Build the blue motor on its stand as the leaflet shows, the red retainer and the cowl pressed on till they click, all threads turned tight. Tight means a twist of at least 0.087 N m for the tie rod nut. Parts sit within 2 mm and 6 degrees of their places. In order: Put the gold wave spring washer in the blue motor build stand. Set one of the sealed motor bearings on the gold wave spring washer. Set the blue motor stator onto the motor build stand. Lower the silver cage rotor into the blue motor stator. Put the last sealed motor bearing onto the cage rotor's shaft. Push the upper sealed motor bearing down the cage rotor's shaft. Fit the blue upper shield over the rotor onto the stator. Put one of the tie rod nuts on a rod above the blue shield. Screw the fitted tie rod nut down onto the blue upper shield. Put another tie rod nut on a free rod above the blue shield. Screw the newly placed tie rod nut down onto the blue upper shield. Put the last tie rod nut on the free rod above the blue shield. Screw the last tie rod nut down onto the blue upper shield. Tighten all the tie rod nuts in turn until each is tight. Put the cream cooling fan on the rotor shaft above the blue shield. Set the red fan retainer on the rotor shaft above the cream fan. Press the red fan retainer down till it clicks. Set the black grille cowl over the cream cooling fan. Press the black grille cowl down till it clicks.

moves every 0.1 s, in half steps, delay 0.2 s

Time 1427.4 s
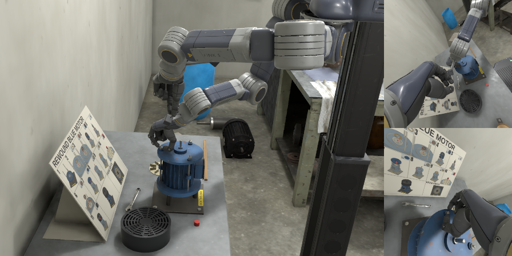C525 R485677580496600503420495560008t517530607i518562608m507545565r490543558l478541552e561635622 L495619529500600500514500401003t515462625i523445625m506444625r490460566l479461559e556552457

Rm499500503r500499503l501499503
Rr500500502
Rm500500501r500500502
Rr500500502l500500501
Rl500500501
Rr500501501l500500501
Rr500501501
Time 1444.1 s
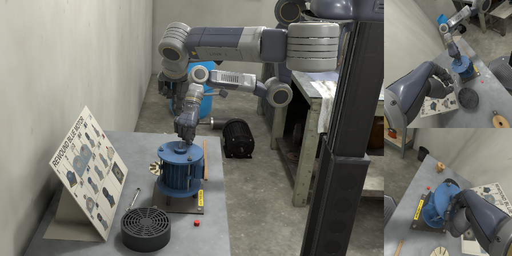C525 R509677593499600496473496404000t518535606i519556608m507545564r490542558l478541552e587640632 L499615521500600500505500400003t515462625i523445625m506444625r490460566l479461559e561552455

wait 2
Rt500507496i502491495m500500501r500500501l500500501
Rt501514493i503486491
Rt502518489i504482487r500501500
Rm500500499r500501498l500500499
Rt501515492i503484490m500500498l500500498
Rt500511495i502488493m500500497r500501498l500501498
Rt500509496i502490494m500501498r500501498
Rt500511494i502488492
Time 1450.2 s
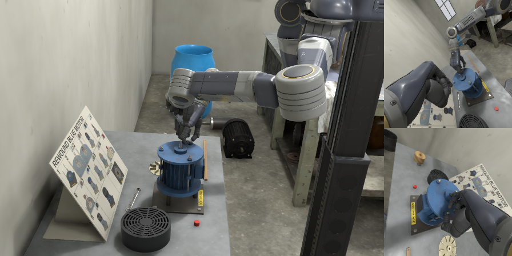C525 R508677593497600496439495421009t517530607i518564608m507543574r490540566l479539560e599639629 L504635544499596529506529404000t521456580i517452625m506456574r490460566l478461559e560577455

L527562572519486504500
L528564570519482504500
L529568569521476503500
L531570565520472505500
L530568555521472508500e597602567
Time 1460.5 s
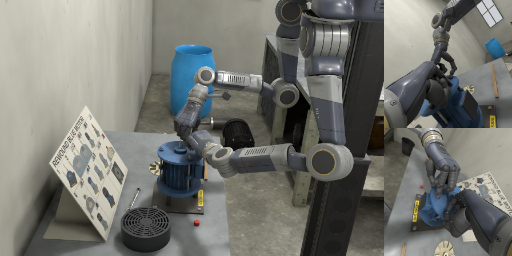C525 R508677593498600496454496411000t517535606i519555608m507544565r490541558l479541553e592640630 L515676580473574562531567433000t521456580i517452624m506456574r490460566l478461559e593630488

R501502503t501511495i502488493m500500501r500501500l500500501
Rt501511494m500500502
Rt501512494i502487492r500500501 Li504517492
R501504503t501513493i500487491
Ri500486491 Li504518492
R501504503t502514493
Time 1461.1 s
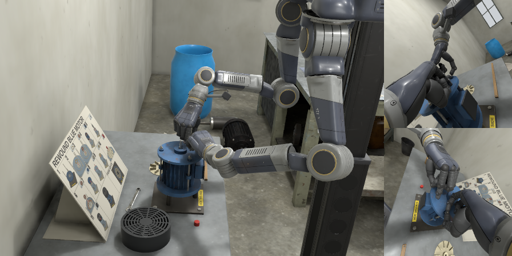C525 R508677593498600496454496411000t518535606i522555608m507544566r490542558l478541553e592640630 L515676579473574562531567433000t521456580i517451625m506456574r490460566l478461559e593630488

hold
Rt504515491i503484489
R498504503500502500500 Li504519491
R498504503500514500500t504516490i503483488m500500499r500501499l501500499
R497504505500526500500 Li504519491
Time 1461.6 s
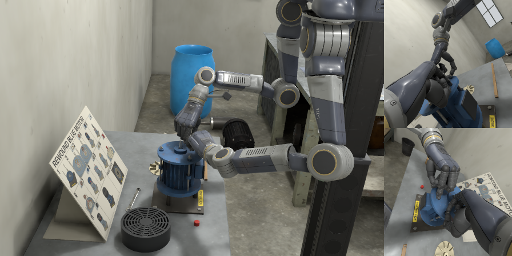C525 R509677593498600496454496411000t516535606i519555609m507544566r490541559l478541554e593640630 L515676579473574562531567433000t521456580i517450625m506456574r490460566l478461559e593630488

R497504505500532500500t505518490i504482488 Li505520491
R498504503500534500500
R498504503500536500500t505519489i504481487m500500499r500500499
R498504503500532500500
R498504503500520500500t505520487i505480485l500500499
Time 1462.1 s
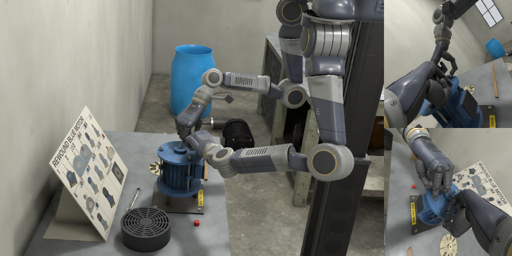C525 R509677593497600497433496426000t516535606i519555609m507544565r490542558l479541553e598639629 L515676580473574562531567433000t521456580i517451625m506456574r490460566l478461559e593630488

hold
Rt505521486i505480484m500500499r500501499l500501499
hold
Rt505522485i505479483m500501499
hold
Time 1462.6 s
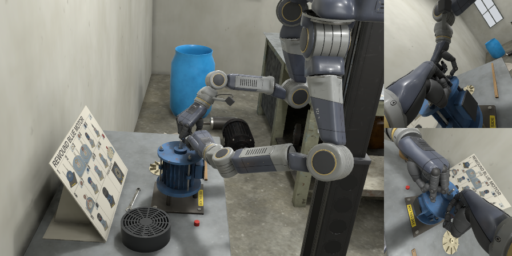C525 R508677593497600497425496434000t516535606i519555609m507544564r490542557l478541552e602639628 L515676580473574562531567433000t521456580i517452625m506456574r490460566l478461559e593630488

hold
hold
hold
Li504519491
hold
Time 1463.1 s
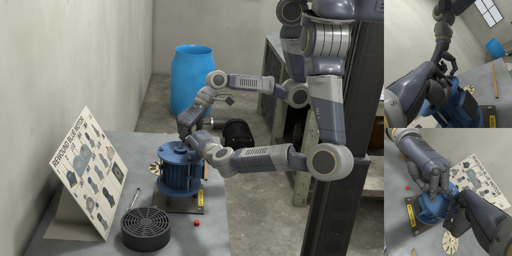C525 R508677593497600497425496434000t516535606i519555609m507545563r490543557l478542551e602639628 L515676580473574562531567433000t521456580i517452625m506456574r490460566l478461559e593630488

hold
hold
hold
hold
hold
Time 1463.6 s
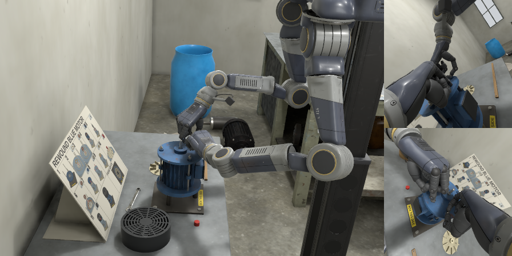C525 R508677593497600497425496434000t516535606i519555609m507545563r490543557l478542551e602639628 L515676580473574562531567433000t521456580i517452625m506456574r490460566l478461559e593630488

Li504518491
hold
hold
hold
hold
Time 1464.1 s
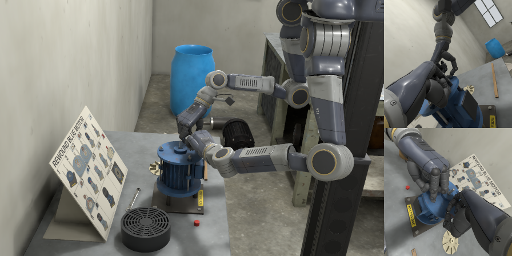C525 R508677593497600497425496434000t516535606i519555609m507545563r490543557l478542551e602639628 L515676580473574562531567433000t521456580i517451625m506456574r490460566l478461559e593630488

Li505520490
Li505520490
hold
Rt506522485i505478483m500500499r499500499l500500499 Li505521490
hold
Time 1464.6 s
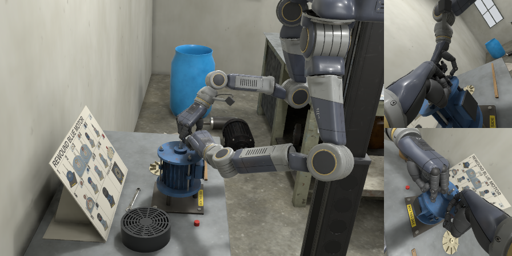C525 R508677593497600497425496434000t516535606i519555609m507545563r490543557l478542551e602639628 L515676580473574562531567433000t521456580i517451625m506456574r490460566l478461559e593630488

hold
hold
hold
hold
hold
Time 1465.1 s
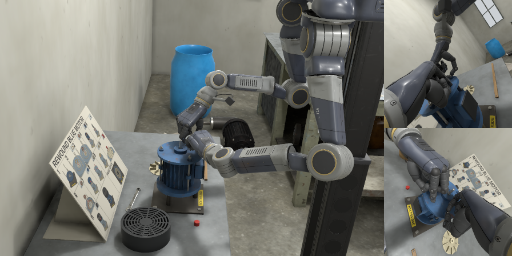C525 R508677593497600497425496434000t516535606i519555609m507545562r489543556l478542551e602639628 L515676580473574562531567433000t521456580i517452625m506456574r490460566l478461559e593630488

hold
hold
hold
hold
hold
hold
hold
hold
Li505521489
hold
hold
Li505522489
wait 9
Li505523489
hold
hold
hold
Li505521489
hold
hold
Rt507523485
Li505521489
hold
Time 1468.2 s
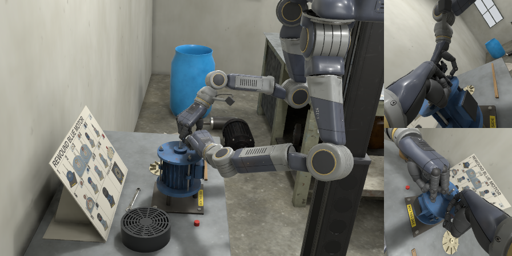C525 R508677593497600497425496434000t517535606i519555609m507545562r489543556l478542551e602639628 L515676580473574562531567433000t521456580i517452625m506456574r490460566l478461559e593631488

hold
hold
hold
Li505522489
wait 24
R498506503500510500500
R498506503500520500500
R498506503500524500500
R498506503500524500500
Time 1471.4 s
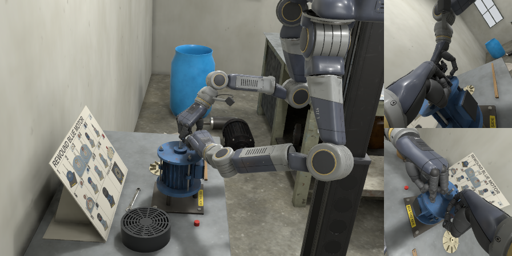C525 R508677593497600497422495438000t517535606i519555609m507545562r489543556l478542551e602639628 L515676580473574562531567433000t521456580i517452625m506456574r490460566l478461559e593631488

R498506503500516500500
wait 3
Rt509523485
hold
Rt507516491i503485489 Li505522488
R498504503t502504498i501496498
Rt500499500i500501500
Rt500497500i500503500 Li505523488
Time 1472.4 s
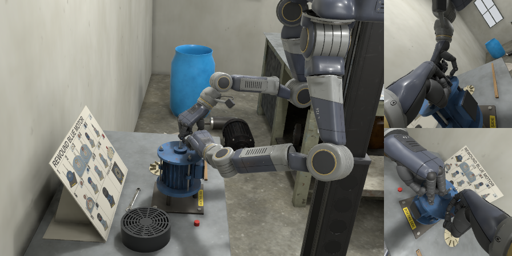C525 R509677593496600497415495448000t516535607i519555609m507545562r489543556l478542551e605638627 L515676580473574562531567433000t521456580i517452625m506456574r490460566l478461559e593631488

Rt499496501i499504500 Li505524487
Rt500494501i499507500m500500501r500500501l500500501
Rt501497500i499508499m500499505r500500503l500498504
Ri499505499m500498507r500499504l500499503
Rt501501499m500498508r500498507l501498505
